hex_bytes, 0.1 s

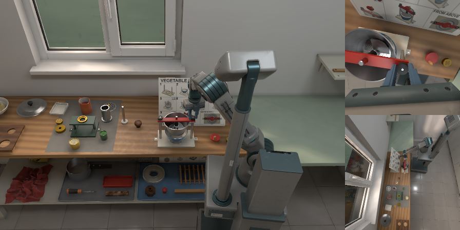R 131 1089 1209, 0 100 0, 96 0 29, 27. Base. Camera 1272, 1 67 75, 100 -1 0

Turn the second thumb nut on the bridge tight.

8008008008067F78099EA800800800
